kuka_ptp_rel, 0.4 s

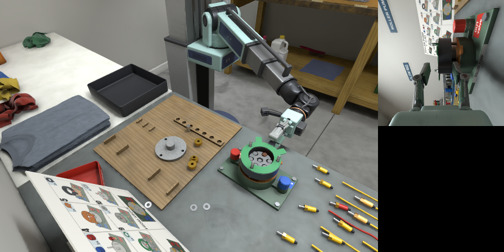R joints 26 79 93 93 -95 -65 12, 619 -504 90, -1 -100 0, 0 0 -100, 49. Torso joints 546. Camera 762 -977 581, -53 51 -68, 73 68 -6

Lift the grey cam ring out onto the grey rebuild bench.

PTP_REL {A1 -0.10, A2 -0.58, A3 0.8, A4 0.8, A5 -0.44, A6 -0.23, A7 0.55}
GRIP(46.2)
